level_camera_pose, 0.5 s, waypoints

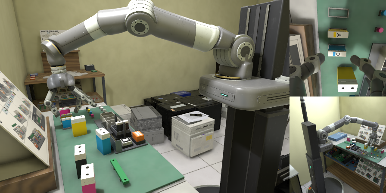R -366 298 833, 3 100 1, 89 -3 45, 58, tips 0 -42 175, 30 124 157, 0 40 178, -30 122 159. Camera 394, -1 28 96, 100 3 0
R408575458503600501589497545058t500500500i500500500m500500500r500500500

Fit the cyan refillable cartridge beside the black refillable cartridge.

R408584458502600501589497545058r500503497
